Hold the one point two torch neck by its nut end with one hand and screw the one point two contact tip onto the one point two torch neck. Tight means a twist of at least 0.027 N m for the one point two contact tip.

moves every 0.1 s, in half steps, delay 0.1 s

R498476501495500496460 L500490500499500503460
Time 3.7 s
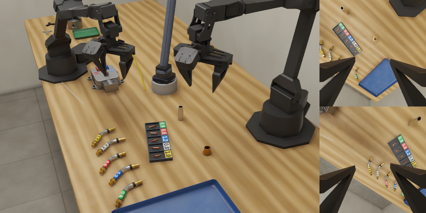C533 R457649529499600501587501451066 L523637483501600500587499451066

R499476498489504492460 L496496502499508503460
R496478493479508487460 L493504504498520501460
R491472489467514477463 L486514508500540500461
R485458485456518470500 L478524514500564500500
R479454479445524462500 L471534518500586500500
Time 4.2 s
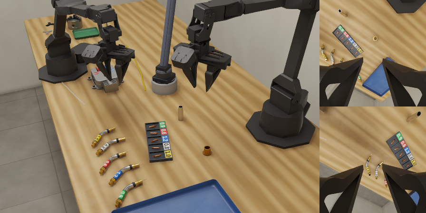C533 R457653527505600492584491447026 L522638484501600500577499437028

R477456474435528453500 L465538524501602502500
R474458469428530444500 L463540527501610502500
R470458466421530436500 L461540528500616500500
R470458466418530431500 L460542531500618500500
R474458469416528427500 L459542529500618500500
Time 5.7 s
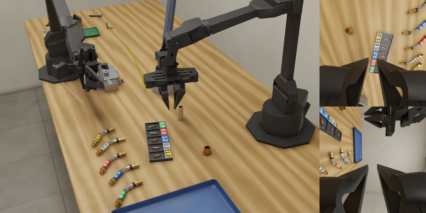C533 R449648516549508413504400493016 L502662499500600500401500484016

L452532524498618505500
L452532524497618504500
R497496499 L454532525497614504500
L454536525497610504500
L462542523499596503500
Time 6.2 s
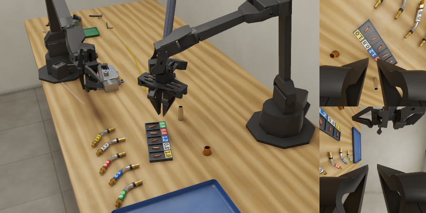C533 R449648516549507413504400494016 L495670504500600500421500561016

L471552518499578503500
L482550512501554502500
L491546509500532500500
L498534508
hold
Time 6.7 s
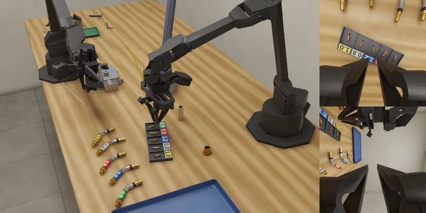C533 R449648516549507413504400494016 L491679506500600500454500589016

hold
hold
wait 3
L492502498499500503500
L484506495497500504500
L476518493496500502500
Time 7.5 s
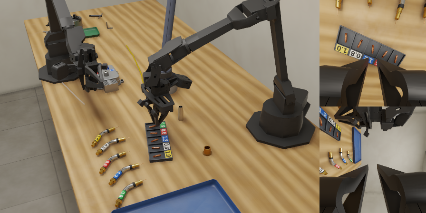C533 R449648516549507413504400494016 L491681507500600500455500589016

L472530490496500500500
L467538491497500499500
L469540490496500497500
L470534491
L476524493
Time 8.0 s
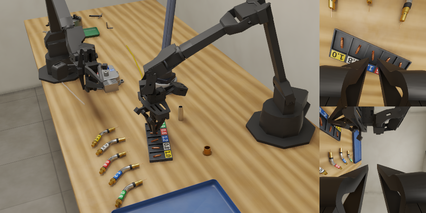C533 R449648516549507413504400494016 L488688505503600498456503590016

L479510495
hold
L486494499497500504500
hold
hold
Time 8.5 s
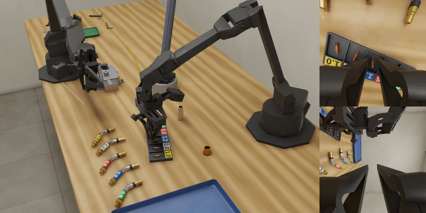C533 R449648516549507413504400494016 L486692505504600498456504590016

L488490500
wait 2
L494496501
L496502502499498503500
L499510503
L503516505498498501500
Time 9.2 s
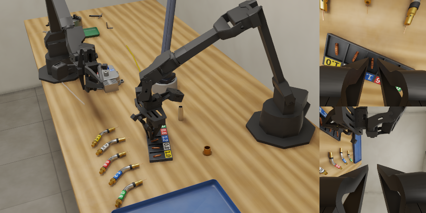C533 R449648516549507413504400494016 L486692505504600497455504589016

L503518505
L502514504
hold
L500504500
hold
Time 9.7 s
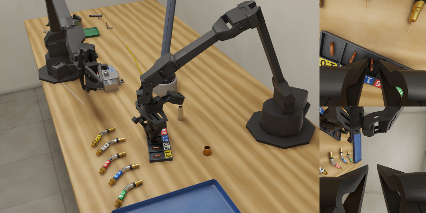C533 R449648516549507413504400494016 L486695505504600497455505589016

hold
L500500500500500500484
hold
hold
hold
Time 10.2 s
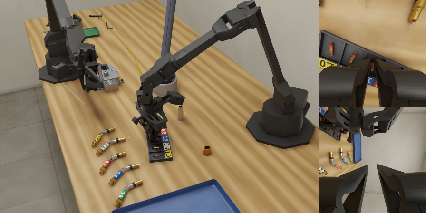C533 R449648516549507413504400494016 L486695505504600497455505589005

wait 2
L491478500498500505500
L486458499499500510500
L484442500
L485424502499498510500
L478400501499488514500
L472384499501474513500
L461388499502450512500
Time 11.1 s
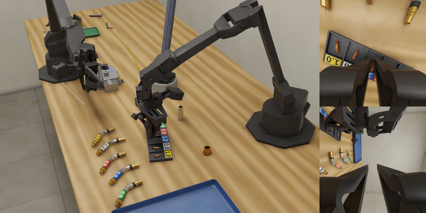C533 R449648516549507413504400494016 L485689505504600497450505587005

L452400499505430509500
L442402498506410511500
L435404497509400511500
L431410495509392509500
L428412494513390507500
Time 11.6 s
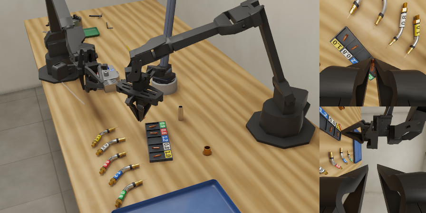C533 R449649516549507413504400494016 L477674506501600501414500551005

L427410492515388506500
L427410492515390506500
L431412495514398504500
L438418495513408502500
L451430498513428502500
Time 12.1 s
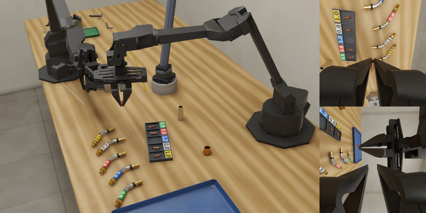C533 R449649516549507413504400494016 L463658505495599509404498473005

L464446497510448501500
L477462496506470503500
L487474498
hold
hold
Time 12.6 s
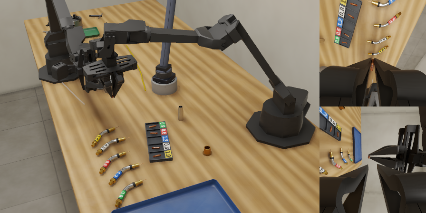C533 R449649516549507413504400493016 L458653505493599512413500451005

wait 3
R503486494 L498476501498500505500
R509484488 L498470501
R515486482 L498468501498500508500
R521488477498500501500
R527492474500502500500
R528492473
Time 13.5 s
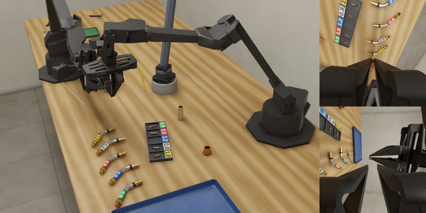C533 R450649514548508413504400493016 L458652505493599512413499451005

R526492477
R520490482497500499500
R514486488
R510484492497500499500
hold
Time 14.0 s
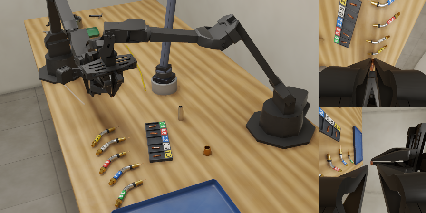C533 R453650510548510413505400491016 L458652505493599511413499451005

hold
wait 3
R506482494
R507484492497500499500
R511484487
R515486485
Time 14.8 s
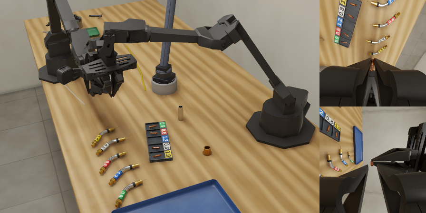C533 R454650510547510413505401491016 L458652505493599511413499451005

R518486483
R518486483
R516486484
R515484485
hold
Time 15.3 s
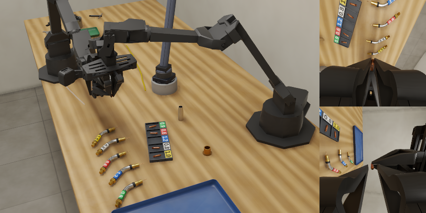C533 R455651508547511412505401490016 L458652505493599511413499451005

hold
hold
hold
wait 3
R505484497497500499483
hold
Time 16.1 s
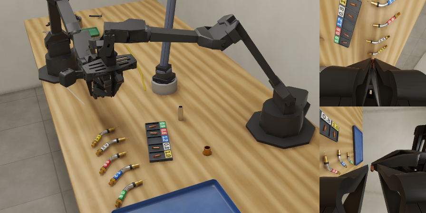C533 R456651507547511412505401490016 L458652505493599511413499451005

hold
hold
hold
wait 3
L501474502498500505521
hold
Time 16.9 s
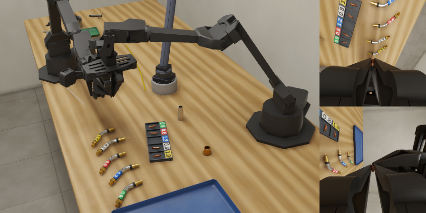C533 R456651507547512412505401490005 L458652505493599511413499451005

hold
hold
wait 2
L504468498499500507500
L508458489499500510500
L515456473497502511500
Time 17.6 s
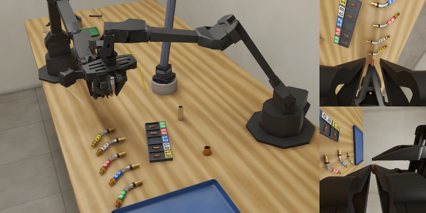C533 R456651507547512412505401490005 L458652504493599511413499451026

L526460452495504512500
R504470500491500500500 L532476430494512510500
R504450503487498505500 L533506406492522507500
R502438504478496514500 L528528389490536503540
R499432503472496527500 L520532375486552503500
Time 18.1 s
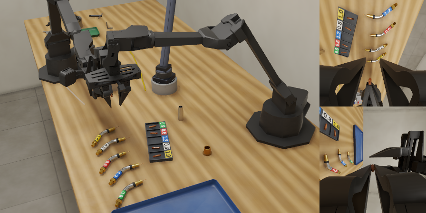C533 R456651507547512412508401491005 L462656494494599510409499459026

R496428502462494539500 L514538371485564502500
R496428500456494549500 L507556375485574497500
R495430498454494553500 L496558386486580496500
R496430497451494557500 L488558399485582494500
R497428499451494557500 L481556417487576493500
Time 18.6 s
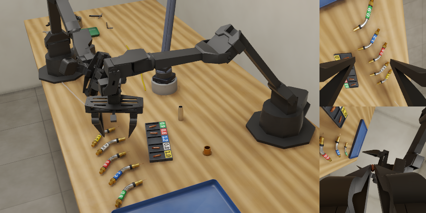C533 R456649507548511413544411513005 L463668470500600502401499512066

R497426499450494558500 L479554436490564494500
R497426499450494558500 L477544458493548495500
R497426499450494558500 L478532473493532499500
R497426499450494558500 L482516485
R497426499450494558500
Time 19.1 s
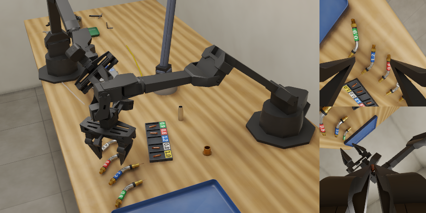C533 R456647507548509413575445536005 L460679461505600498410505544066

R496426500453496556500
R496428500455496550500
R496430502460496543500 L492484498
R496434502466498530500
R496436502474498519500
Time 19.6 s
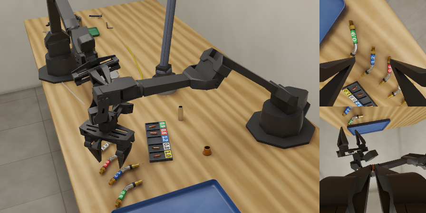C533 R456645507549508413587486548005 L460680461505600497410505544066

hold
R496438502486500499500
hold
hold
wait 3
L492472498496500509470
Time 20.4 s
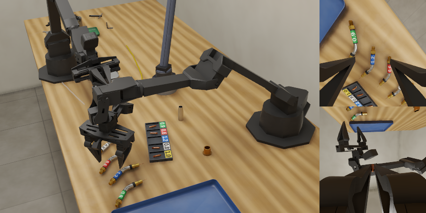C533 R456644507549508413587492549005 L460680461505600497410505544066

L492464498495500512500
L491480496495498512500
L491496496
L491524496498498508500
L493548495500498504500
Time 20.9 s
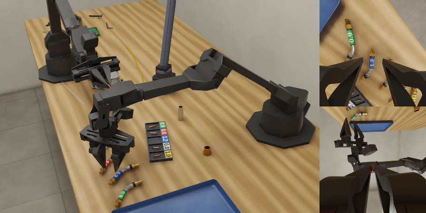C533 R456644507549508413587492549005 L459685461504600497410505544036

L494552494
L497552495
L500540496
L500522496
hold
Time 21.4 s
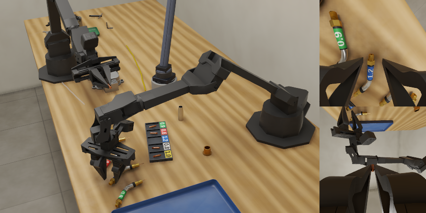C533 R456644507549508413587492549005 L459695461503600497410504544036

hold
hold
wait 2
L497472499498502505500
L494454501496502509500
L494448501
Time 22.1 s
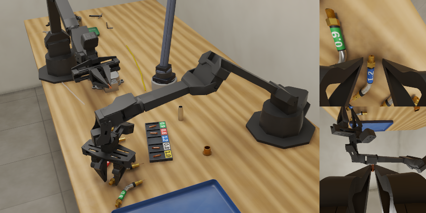C533 R456644507549507413587492549005 L459697461503600498410504544036

L491444500
hold
hold
hold
L489444497495502512464
hold
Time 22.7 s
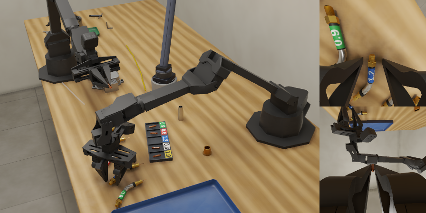C533 R456644507549507413587492549005 L459697461503600497410504544036

hold
hold
hold
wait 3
L485434494
L484424493495500512500
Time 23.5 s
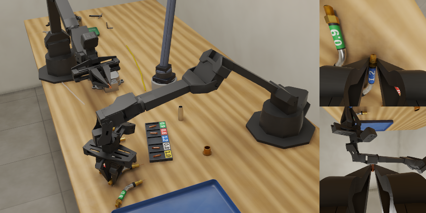C533 R456644507549507413587492549005 L459697461503600497410504544013

L490410494
L497400499
L505380502495494512500
L514364504495484512500
L524362507495468512500
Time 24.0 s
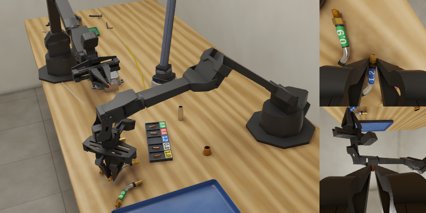C533 R456644507549507413587492549005 L460691461503600497410504543013

L530366509496454514500
L533376509497438515500
L535384510497428515500
L538392511499422514500
L538394511499420514500
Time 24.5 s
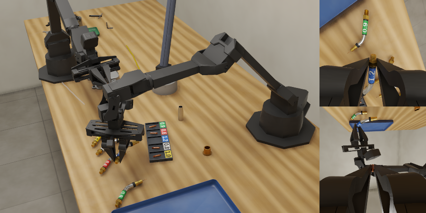C533 R456644507549507413587492549005 L466677464502600498400502508013

L539396513499418514500
R496446502 L542398514501418513500
L543400515501418513500
L544402514501418511500
L544402514501418511500
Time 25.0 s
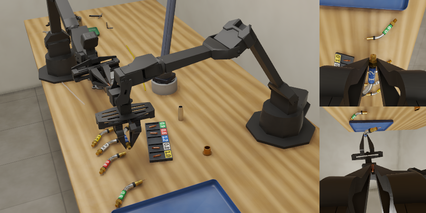C533 R456644507549507413587492549005 L474668466500600500411500454013

L546402513501418511500
L544402514500418512500
L543402515500420512500
L538406523501426511500
L530408529501436511500
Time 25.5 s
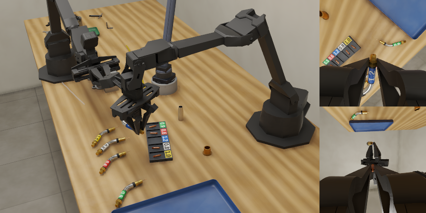C533 R456644507549507413587492549005 L481659468499600501446501416013

L515414535499452510500
L502420537499468510500
L491444537498484508500
L486462528498492505500
L488468520
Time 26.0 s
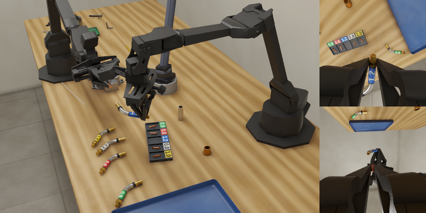C533 R456643507549507413587492549005 L483651473499600503476502403013

L492472511
L494476506498500505500
hold
hold
L496478502
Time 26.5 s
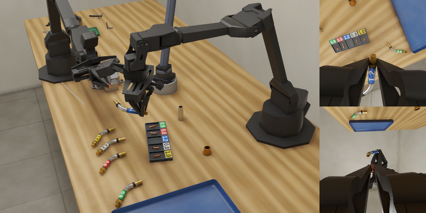C533 R456643507549507413587492549005 L482650476499600503477502403013

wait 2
R499466494494500497500 L498478501
R501480486495500498500 L499476498497500506500
R505488477
R507496471495502496500
R507498471
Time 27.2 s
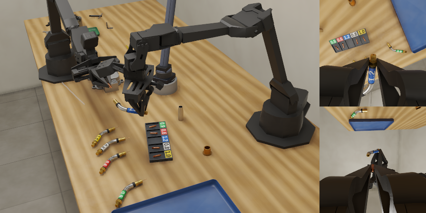C533 R457643505549507413587492549005 L482650476499600503477502403013

R505492477
hold
R500482488
hold
hold
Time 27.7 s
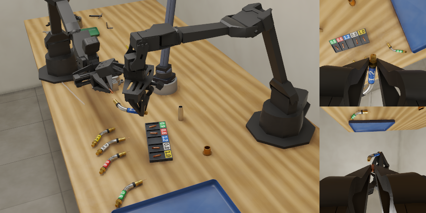C533 R458646503549507413587492548005 L482650476499600503477502403013

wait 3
R500478491483500519500
R501480490470498541500
R500480488450498575500
R500482488438496598500
R499482487428496613500
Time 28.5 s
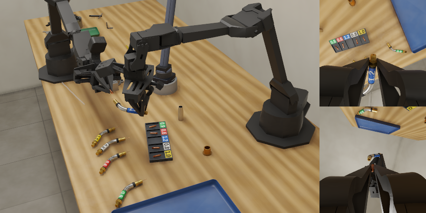C533 R458646502548506413582532548005 L482650476499600503477502403013

R500482484424496619500
R500482484421494621500
R502482483423494620500
R501482486432494604500
R502480487445496583500
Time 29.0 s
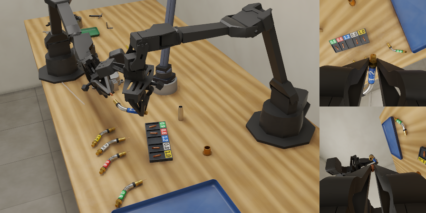C533 R458647500548505413528594521005 L482650476499600503477502403013

R501480490464498550500
hold
R501478493488500507500
hold
hold
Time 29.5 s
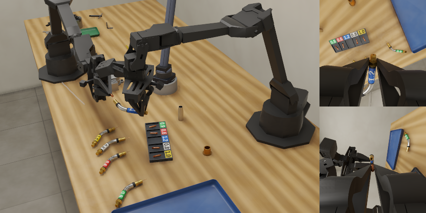C533 R458647499548504413497600504005 L482650476499600503477502403013

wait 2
R499476494
R498476492
R499474489
R499474487
R498474485494500497500
R498476485
R498478485
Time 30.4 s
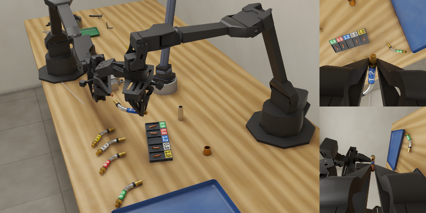C533 R458646498549504413497600503005 L482650476499600503477502403013

R500476484
R499478487494502497500
R499478489
hold
R499478494495500496500
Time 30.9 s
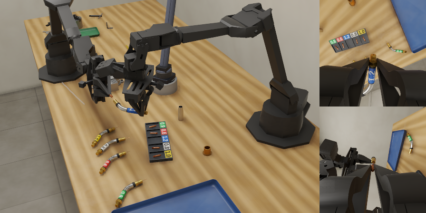C533 R458646497548503413497600502005 L482650476499600503477502403013

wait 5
R499476494
R501476493
R500478491
hold
R501480490
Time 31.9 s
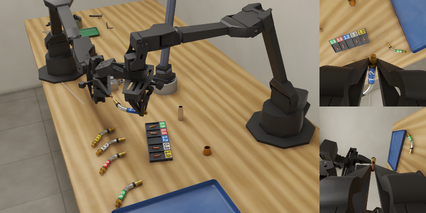C533 R458646496549503413498600502005 L482650476499600503477502403013

R501478490
R505476488494500497500
R506476485
hold
R505478488494500497500
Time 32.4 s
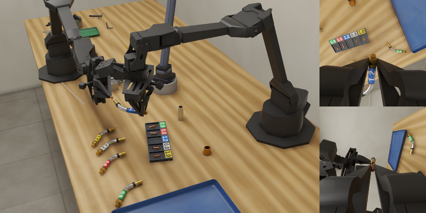C533 R459646495549502413498600501005 L482650476499600502477502403013

R502478492
hold
hold
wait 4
R505476497495500496509
R508476498
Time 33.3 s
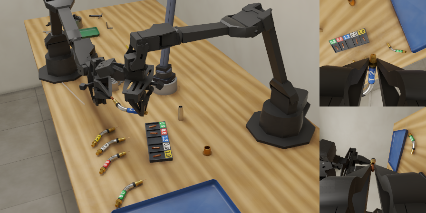C533 R459646494549502413498600501005 L482650476499600502477502403013

R509476495
R512476493494500497500
R513478491
R513478491494498497500
R515478490
